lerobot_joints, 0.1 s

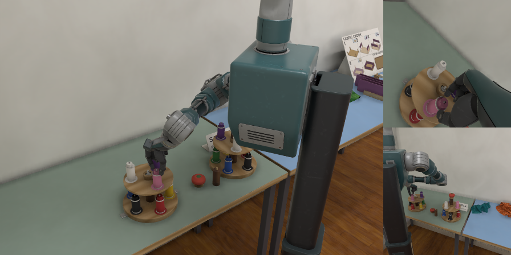R joints 49 29 -87 126 15 -110 108, 390 -17 192, 0 1 -100, 93 -38 -1, 17, tips 15 24 125, 15 69 125, 6 43 74, -10 40 66, -21 39 59. Torso joints 868. Base. Camera -110 793 885, 36 -79 -50, -91 -41 -1
{"j1.pos": 48.5, "j2.pos": 28.7, "j3.pos": -87.2, "j4.pos": 125.6, "j5.pos": 15.2, "j6.pos": -110.2, "j7.pos": 107.7, "grip.pos": 18, "thumb_x.pos": 14.8, "thumb_y.pos": 24.0, "thumb_z.pos": 124.5, "index_x.pos": 14.9, "index_y.pos": 69.4, "index_z.pos": 125.2, "middle_x.pos": 6.3, "middle_y.pos": 43.1, "middle_z.pos": 73.6, "ring_x.pos": -10.1, "ring_y.pos": 40.2, "ring_z.pos": 65.7, "little_x.pos": -21.4, "little_y.pos": 39.2, "little_z.pos": 59.3, "t1.pos": 868.3, "forward.pos": 0.0, "left.pos": 0.0, "turn_left.pos": 0.0}

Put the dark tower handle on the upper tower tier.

{"j1.pos": 48.5, "j2.pos": 28.7, "j3.pos": -87.2, "j4.pos": 125.6, "j5.pos": 15.2, "j6.pos": -110.2, "j7.pos": 107.7, "grip.pos": 25, "thumb_x.pos": 14.8, "thumb_y.pos": 17.0, "thumb_z.pos": 125.5, "index_x.pos": 15.9, "index_y.pos": 79.4, "index_z.pos": 127.2, "middle_x.pos": 5.2, "middle_y.pos": 44.1, "middle_z.pos": 83.6, "ring_x.pos": -10.2, "ring_y.pos": 40.3, "ring_z.pos": 65.7, "little_x.pos": -20.9, "little_y.pos": 39.2, "little_z.pos": 58.9, "t1.pos": 868.3, "forward.pos": 0.0, "left.pos": 0.2, "turn_left.pos": 0.0}
